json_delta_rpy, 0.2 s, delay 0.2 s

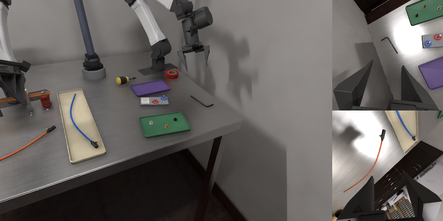R 305 -300 111, 64 8 -76, 42 79 44, 75. L 319 311 110, 56 -9 -82, -60 -74 -32, 75. Camera 882 -234 425, -66 49 -57, 56 83 5

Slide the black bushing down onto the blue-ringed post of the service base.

{"right": {"position": {"x": -1.2, "y": 24.4, "z": 0.2}, "rotation": {"roll": -2.4, "pitch": 2.1, "yaw": 6.7}}, "left": {"position": {"x": 9.5, "y": -12.8, "z": -0.1}, "rotation": {"roll": 5.0, "pitch": 1.5, "yaw": -9.3}}}
